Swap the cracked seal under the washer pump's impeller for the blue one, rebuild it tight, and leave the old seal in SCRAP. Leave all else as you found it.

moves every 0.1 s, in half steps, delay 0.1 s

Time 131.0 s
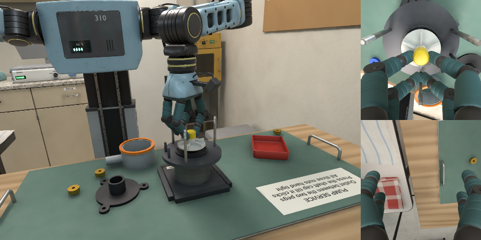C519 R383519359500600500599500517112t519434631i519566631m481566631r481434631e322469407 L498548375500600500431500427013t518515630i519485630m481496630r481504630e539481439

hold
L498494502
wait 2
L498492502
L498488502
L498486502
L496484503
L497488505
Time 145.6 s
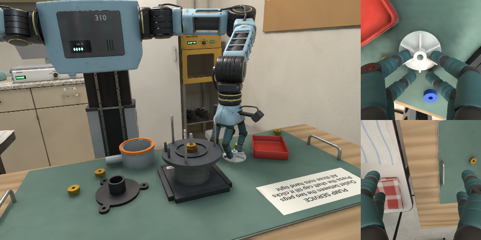C519 R383519359500600500599500517112t519434631i519566631m481566631r481434631e322469406 L528574400500600500431500427032t518523631i519476631m481482631r481518630e549487467

Lt500498501i500503500r500503501
Lt500497500
hold
Li500502500
Li500501500m500499501
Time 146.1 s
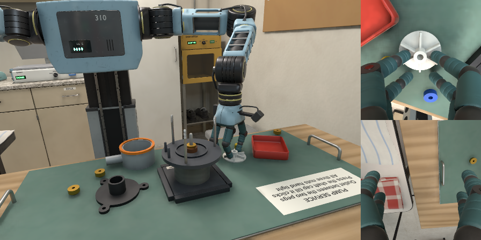C519 R383519359500600500599500517112t519434631i519566631m481566631r481434631e322469406 L528574400500600500431500427026t518521631i519479631m481479631r481521631e550487467

hold
L498492502
L498480502
L498470502
L500464500
L500470502
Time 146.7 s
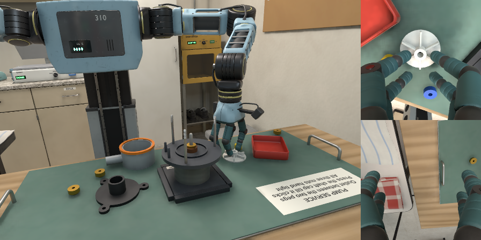C519 R383519359500600500599500517112t519434631i519566631m481566631r481434631e322469406 L528570400500600500431500427025t518521631i519479631m481479631r481521631e550487468

L498480502
L498492502
hold
hold
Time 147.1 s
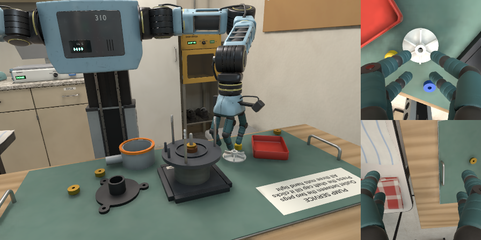C519 R383519359500600500599500517112t519434631i519566631m481566631r481434631e322469406 L528567400500600500431500427025t518521631i519479631m481479631r481521631e550486469

hold
Lt500502501i500498501m500498501r500502501
Lt500513503i500487503m500487503r500513503
Lt500529503i500471503m500471503r500529503
Lt500537500i500461500m500461500r500539500
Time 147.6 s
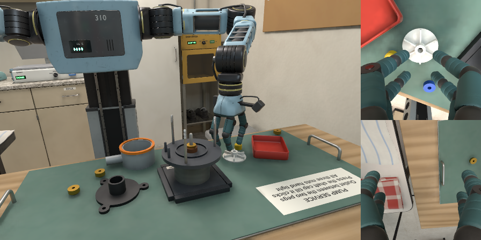C519 R383519359500600500599500517112t519434631i519566631m481566631r481434631e322469406 L528567400500600500431500427050t518534634i519468634m481468634r481532634e550486469

Lt500532497i500466497m500466497r500534497
hold
hold
hold
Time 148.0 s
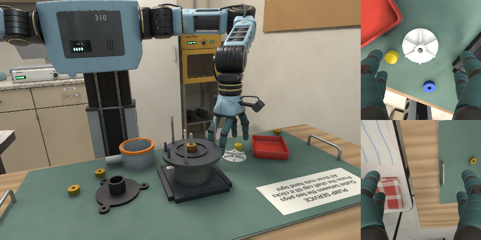C519 R383519359500600500599500517112t519434631i519566631m481566631r481434631e322469406 L528567400500600500431500427112t518565631i519435632m481435632r481565632e550486469

hold
L498478500t500488500i500511500m500511500r500489500
L498456500
L496424499t500489499i500511499m500510499r500490499
L494404499t500490499i500510499m500509499r500491499
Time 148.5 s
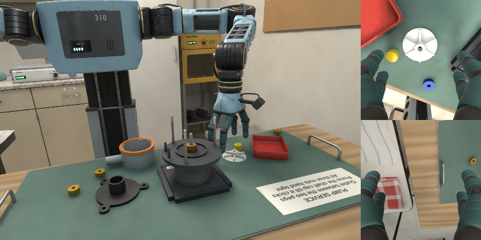C519 R383519359500600500599500517112t519434631i519566631m481566631r481434631e322469406 L528563399500600500431500427095t518555632i519443632m481443632r481557632e550485470

L494384499t500489496i500511499m500510499r500490499
L491380495t500487490i500512494m500511497r500489497
L473390482t500482483i500513488m500511491r500488490
L450412463t500485485i500517483m500515485r500485485
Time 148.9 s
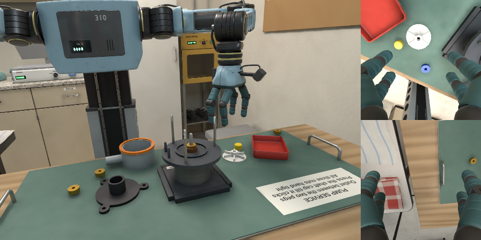C519 R383519359500600500599500517112t519434631i519566631m481566631r481434631e322469406 L527543399500600499431499427067t518540625i519457628m481455630r481545630e550483471

L425444443t499489489i500514485m500515484r500485484
L408474429t499492494i500511489m500512487r500488487e474472395
L399492422t500494497i500509493m500509491r500491491e465476388
L399502422t500498498i500507496m500508494r500492494e455478387
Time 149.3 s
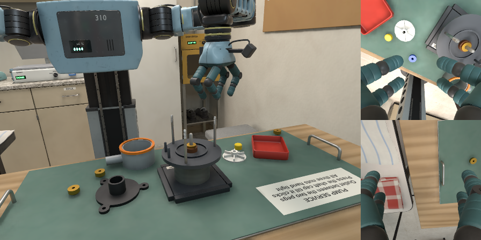C519 R383519359500600500599500517112t519434631i519566631m481566631r481434631e322469406 L514534388500600500431500427035t518524611i519473612m481471614r481528613e546478455

L409518431t500498499i500502498m500503497r500498498
L425538445i500502499m500502498r500497499
L453556467m500502499r500499499
L478566485t500498499i500505498m500505498r500496498
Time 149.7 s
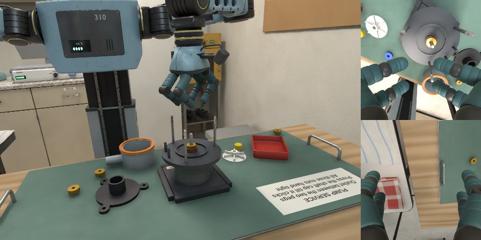C519 R382519359500600500599500517112t519434631i519566631m481566631r481434631e322469406 L499538376500600501431501427028t518522609i519477609m481476609r481523610e539478440

L493560497t501500500i500501500m500502500r500498500
L500548502
L501528504
hold
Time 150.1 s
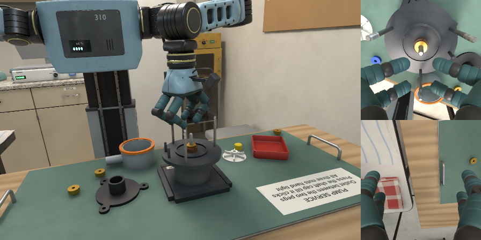C519 R383519359500600500599500517112t519434631i519566631m481566631r481434631e322469406 L498548375500600500431500427026t519521609i519479609m481479609r481521609e539481439

Lt499500500
hold
hold
L500518502
L500534502
